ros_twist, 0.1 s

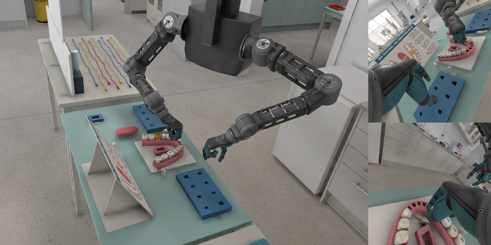R 314 1 87, -1 6 -100, -22 97 6, 0, tips 16 36 124, 17 55 124, 6 44 74, -10 40 65. L 414 271 174, 1 0 -100, -51 86 0, 28, tips 15 -17 124, 15 -77 125, 6 -43 74, -10 -40 66. Base. Camera 1443 749 1082, -71 -44 -55, -58 81 9

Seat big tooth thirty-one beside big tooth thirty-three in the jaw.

right_twist: {linear: {x: 0.000, y: 0.003, z: -0.008}, angular: {x: 0.02, y: -0.01, z: 0.04}}
right_gripper: {position: 0.002}
right_thumb: {thumb_x: 0.000, thumb_y: 0.000, thumb_z: 0.000}
right_index: {index_x: 0.000, index_y: 0.000, index_z: 0.000}
right_middle: {middle_x: 0.000, middle_y: 0.000, middle_z: 0.000}
right_ring: {ring_x: 0.000, ring_y: 0.000, ring_z: 0.000}
left_twist: {linear: {x: 0.000, y: 0.000, z: 0.000}, angular: {x: 0.00, y: 0.00, z: 0.00}}
left_gripper: {position: 0.028}
left_thumb: {thumb_x: 0.000, thumb_y: 0.000, thumb_z: 0.000}
left_index: {index_x: 0.000, index_y: 0.000, index_z: 0.000}
left_middle: {middle_x: 0.000, middle_y: 0.000, middle_z: 0.000}
left_ring: {ring_x: 0.000, ring_y: 0.000, ring_z: 0.000}
cmd_vel: {linear: {x: 0.000, y: 0.000}, angular: {z: 0.00}}
